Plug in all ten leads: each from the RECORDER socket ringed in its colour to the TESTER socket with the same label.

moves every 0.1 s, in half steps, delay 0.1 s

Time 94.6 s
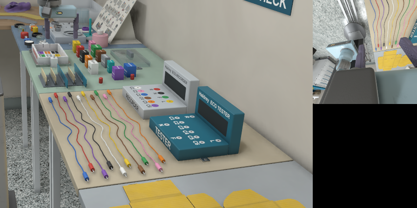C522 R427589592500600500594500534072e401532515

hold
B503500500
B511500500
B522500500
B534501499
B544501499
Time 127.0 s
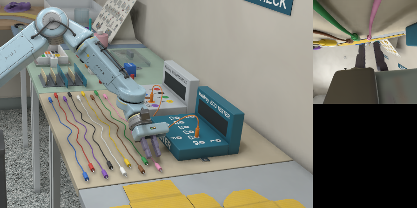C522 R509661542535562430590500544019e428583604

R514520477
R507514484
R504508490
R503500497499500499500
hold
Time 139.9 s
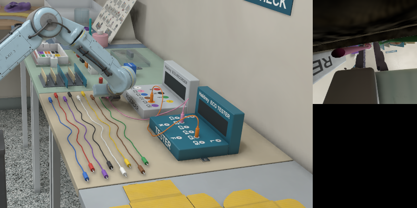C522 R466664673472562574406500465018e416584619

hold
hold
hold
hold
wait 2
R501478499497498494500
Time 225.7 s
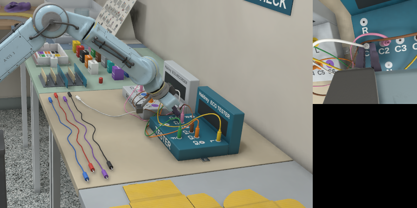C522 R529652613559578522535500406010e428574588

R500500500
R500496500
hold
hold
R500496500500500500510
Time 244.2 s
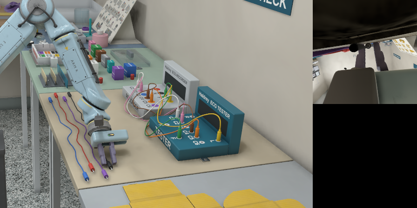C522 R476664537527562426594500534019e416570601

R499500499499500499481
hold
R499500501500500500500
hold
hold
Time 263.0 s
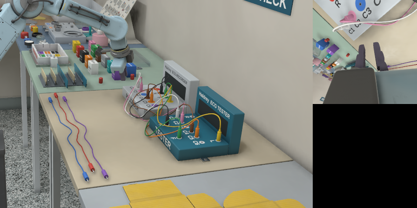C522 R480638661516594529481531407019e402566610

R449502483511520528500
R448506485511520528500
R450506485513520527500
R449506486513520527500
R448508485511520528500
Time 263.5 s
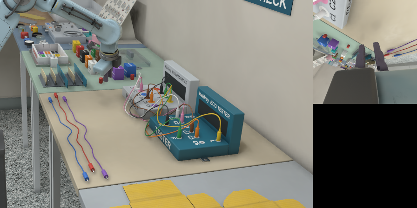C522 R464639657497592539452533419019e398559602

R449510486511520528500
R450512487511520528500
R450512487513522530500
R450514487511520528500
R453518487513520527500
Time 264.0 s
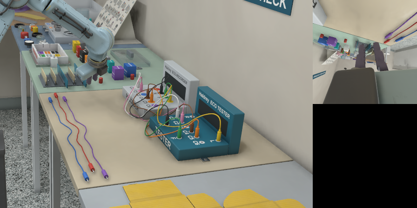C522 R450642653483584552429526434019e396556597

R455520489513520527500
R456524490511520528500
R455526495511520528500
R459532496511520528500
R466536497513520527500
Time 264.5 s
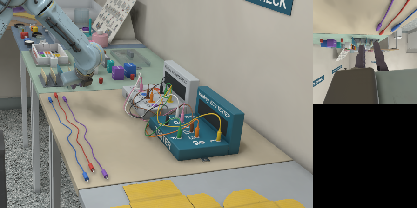C522 R438648651474572565413512452019e397556595

R473538504510518524500
R479538507509514520500
R487530507506508511500
R494520506
R496508504
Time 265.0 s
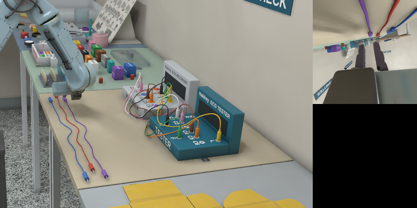C522 R432657652472562574407500464019e402559598

R499502501500500500500
hold
hold
hold
R489512511500502500500
R477522523500504500500
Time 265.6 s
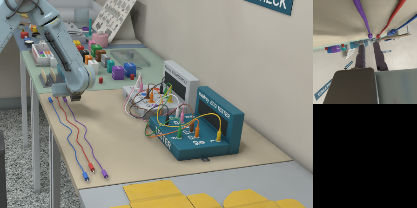C522 R432658653472562574407500464019e402560599

R477524528
R487520524
R494516517
R497508508
R499502504
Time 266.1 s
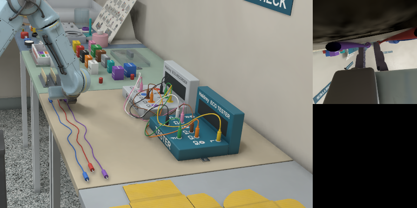C522 R428664658473562574406500466019e402562603

hold
hold
R500500500501500501481
hold
hold
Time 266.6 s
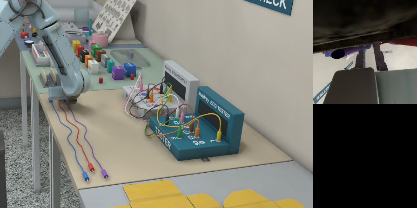C522 R428664659473561574406500466011e403563604

hold
hold
hold
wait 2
R503478500497496494500
R507454499494492489500
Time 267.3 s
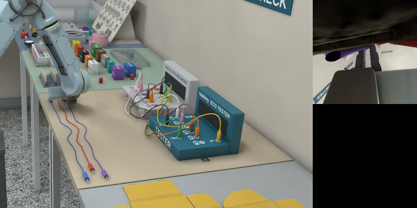C522 R428663659473561574406500465010e403563604

R516432496491486480500
R527422496489482475500
R535422493487480473500
R542428491487478473500
R549438490487478473500
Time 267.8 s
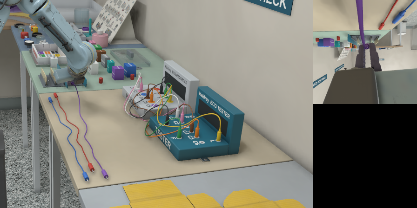C522 R436643657476574562416516449010e392554595

R554444488487478470500
R557448486487480470500
R559452486487480473500
R562458486487480473500
R565464486489480472500
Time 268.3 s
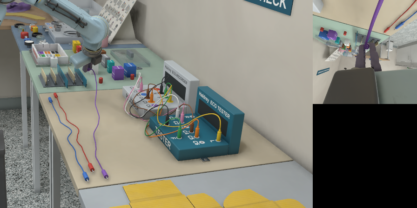C522 R449630654485585550432528432010e391553594

R566466484489478472500
R568470483487478473500
R568474483487480473500
R568476483489480472500
R568480483489480472500
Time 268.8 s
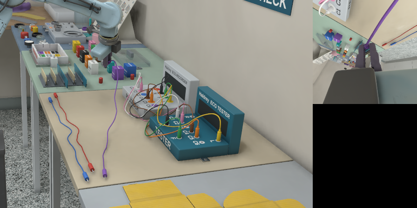C522 R469621649501593537457534416010e397556596

R571484483487480470500
R571488483487478470500
R571492483489478472500
R569494481489480472500
R568498483487480473500
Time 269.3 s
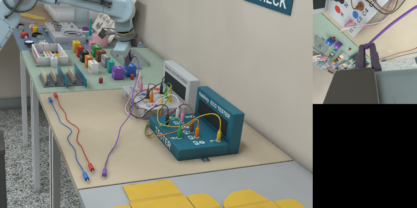C522 R488618644519594528484531406011e404560598

R568502483487480473500
R569512481489480472500
R564520481489480472500
R558534484489480472500
R545550489489480472500
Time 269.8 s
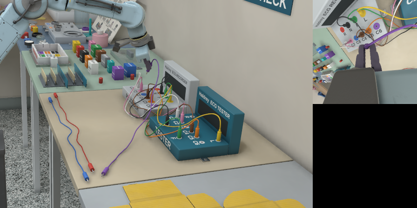C522 R506622639538590523510520403011e411565599

R530562493489480472500
R513572499487478470500
R500574500489480472500
R493568501490482476500
R493554501491486480500
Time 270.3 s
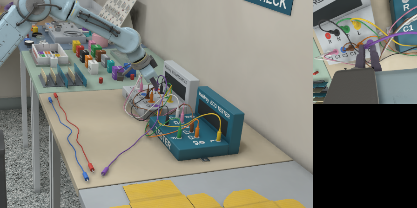C522 R510639638554581522530506405011e412566600

R496536501494492489500
R499522501
R500510500
R500504500500500500500
hold
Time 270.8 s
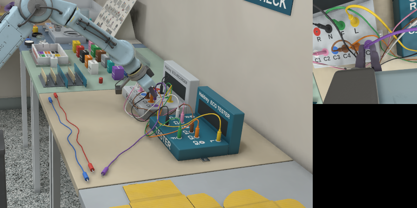C522 R510646638558578522535500406011e412567601

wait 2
R501506499
R504510499499500501500
R504512499
R501510499
R500512500
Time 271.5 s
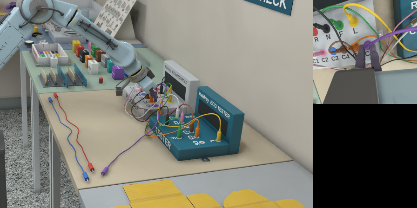C522 R510648638558579522535500406011e413568601

R500516500
R500522500
R500524500
R500526500
R500532500
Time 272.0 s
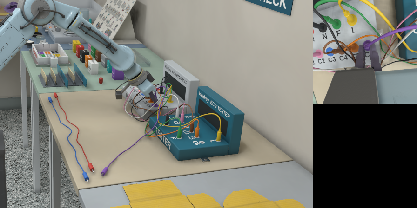C522 R510651638559578522535500406011e415569602

hold
hold
R500512500
R500502500
R499498499
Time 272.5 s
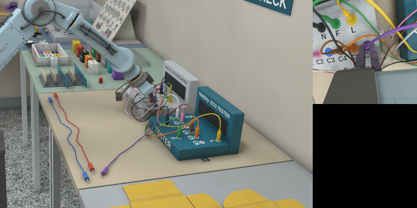C522 R510652638559578522535500406011e415569602

hold
hold
R499498499499500501510
R499498499500500500508
R500498500500500500500
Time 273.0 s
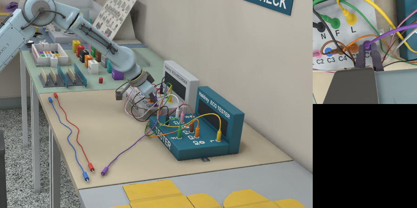C522 R510651638558578522536500407019e415569602

R500500500
hold
hold
R487484493496498504500
R473468485490494510500
R462458465482488516500
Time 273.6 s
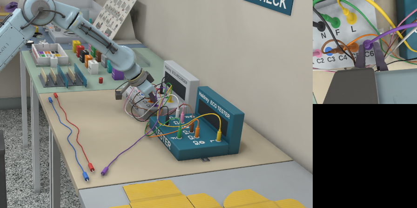C522 R508649637556580521537498407019e412567601

R457460446476484521500
R460466429475484523500
R464474422473484524500
R469482418472484526500
R471488418472484526500
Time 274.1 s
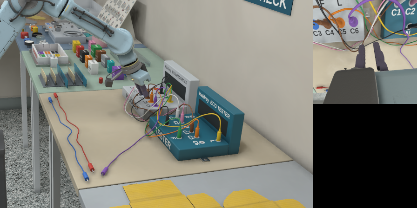C522 R498640620537593508550487415019e407560593

R473492414472482526500
R473496414472482523500
R474500412472484523500
R474502412472484526500
R477504412472484526500
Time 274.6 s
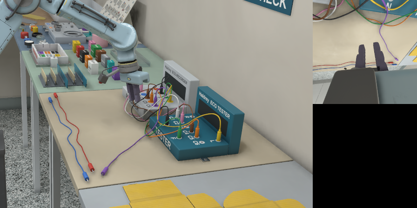C522 R490639598516598488566480428019e408558587

R477506412472484526500
R476508414473482524500
R477510412473484524500
R477512412472484523500
R480516418472484523500e517508491
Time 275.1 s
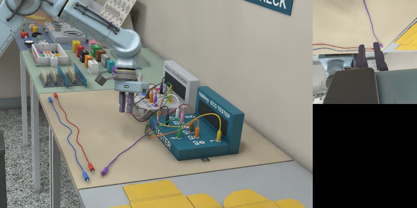C522 R484640576499594467580481443019e410559585

R478518417473484524500e518510493
R481522417473484524500
R481526419472484523500
R481532422472482523500
R483538427473482524500
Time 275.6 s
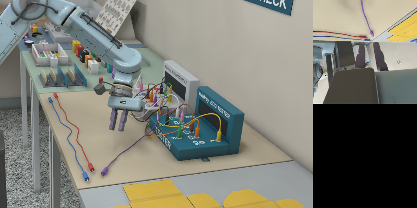C522 R478646551485579441592489462019e417563585

R486542435473484524500
R488540449477486520500
R491536466482490516500
R494526480489494509500
R497518489
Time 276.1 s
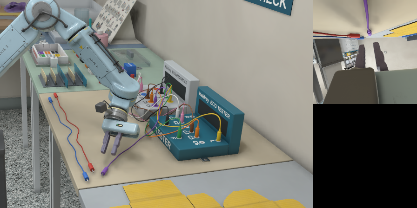C522 R475657538480562424597500475019e425571589

hold
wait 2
R500500500
hold
hold
R503512489
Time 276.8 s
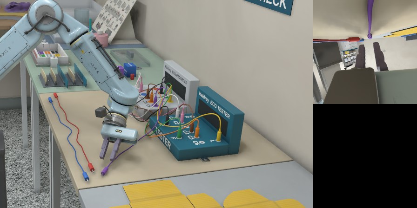C522 R474658537481562424597500475019e425572589

R504522476499502501500
R503524472
R497520475
R494514483
R497508492
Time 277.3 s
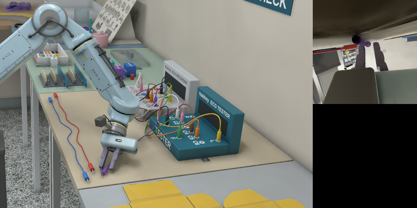C522 R474663530479561424597501474019e429575588

R500502497
hold
R500500500500500500481
R500500500
hold
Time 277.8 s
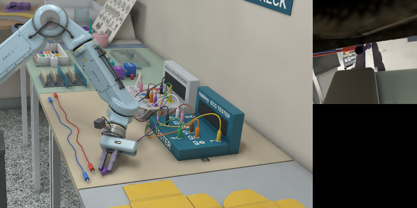C522 R474664530479561424597501474011e429575587

hold
hold
hold
R501478501506502494500
R506454503511504491500
R511430506521506487500
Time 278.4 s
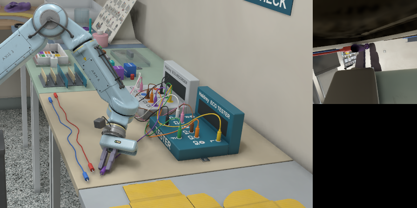C522 R475661530480564426596499474010e426571585

R523420511528510483500
R534416517532512481500
R541424521532512481500
R547432527531510480500
R552436529531510480500
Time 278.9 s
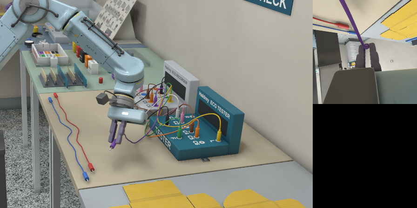C522 R483640535486584447593492463010e417561574

R561442532532510481500
R562450534532510481500
R564456535531512480500
R568462537531512480500
R569468538532512481500
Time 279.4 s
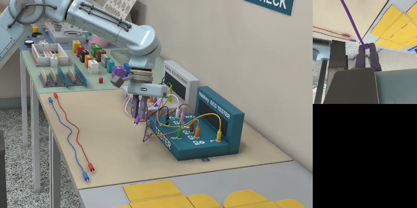C522 R498627543498596472587488453010e419561569

R571472539532510481500
R574478539531510480500
R574482539531512480500
R572488541532512479500
R574494539532512479500
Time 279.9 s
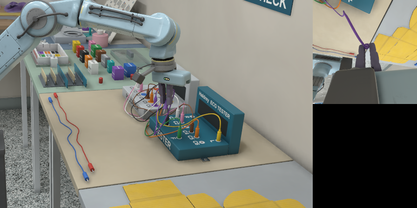C522 R519619554516599502579489439010e430570562

R574500539534512480500
R574508539532510481500
R571518539531510480500
R568532537531512480500
R554552528530512482500
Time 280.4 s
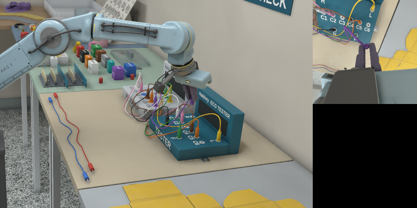C522 R538620565535589528571495430010e440581558

R540570520525510483500
R521580510517508489500
R508582503511504494500
R500570500506502497500
R500558500
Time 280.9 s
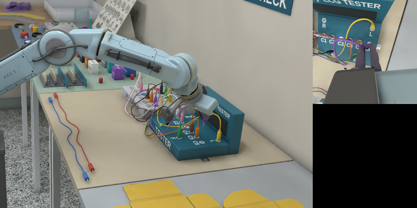C522 R545637568546579540566500425010e442583555

R499538501
R499524499
R499510499
hold
hold
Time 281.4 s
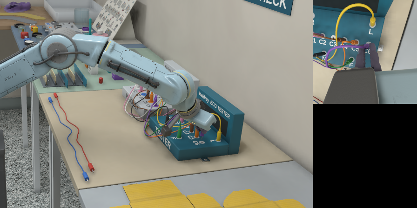C522 R545646568546579540566500424010e443585554

hold
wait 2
R501504501
R503508500
R503510500
R500510500
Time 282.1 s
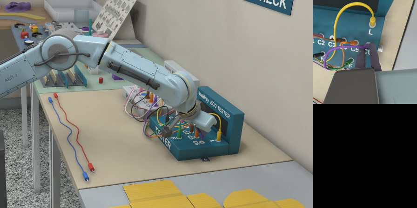C522 R546647568546579540566500424010e443586554

R500514500
R500518500
R500520500
R500526500
R500530500
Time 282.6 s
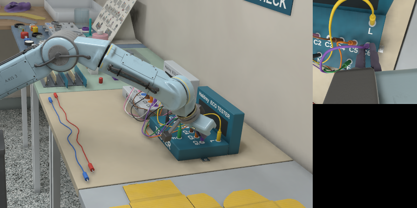C522 R546650568547578541566500425010e444586553

R500534500
hold
hold
R500510500
R500500500
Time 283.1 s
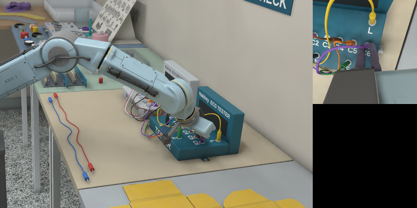C522 R546651568548578541566500424010e444587553

R500496500
hold
hold
R500496500500500500510
R500496500500500500509
hold
